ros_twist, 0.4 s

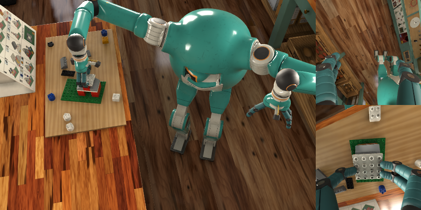R 301 -500 909, 0 0 -100, 99 17 0, 48, tips 0 -33 131, 12 32 131, -12 32 131. L 371 296 1032, 1 0 -100, 0 -100 0, 126, tips 0 75 145, 12 -74 147, -12 -74 147. Base. Camera 1152 112 2158, -53 -17 -83, -29 96 -1

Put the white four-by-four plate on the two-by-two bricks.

right_twist: {linear: {x: 0.000, y: 0.000, z: -0.010}, angular: {x: 0.00, y: 0.00, z: 0.00}}
right_gripper: {position: 0.033}
right_thumb: {thumb_x: 0.000, thumb_y: 0.000, thumb_z: 0.000}
right_index: {index_x: 0.000, index_y: 0.000, index_z: 0.000}
right_middle: {middle_x: 0.000, middle_y: 0.000, middle_z: 0.000}
left_twist: {linear: {x: 0.000, y: 0.000, z: 0.000}, angular: {x: 0.00, y: 0.00, z: 0.00}}
left_gripper: {position: 0.126}
left_thumb: {thumb_x: 0.000, thumb_y: 0.000, thumb_z: 0.000}
left_index: {index_x: 0.000, index_y: 0.000, index_z: 0.000}
left_middle: {middle_x: 0.000, middle_y: 0.000, middle_z: 0.000}
cmd_vel: {linear: {x: 0.000, y: 0.000}, angular: {z: 0.000}}
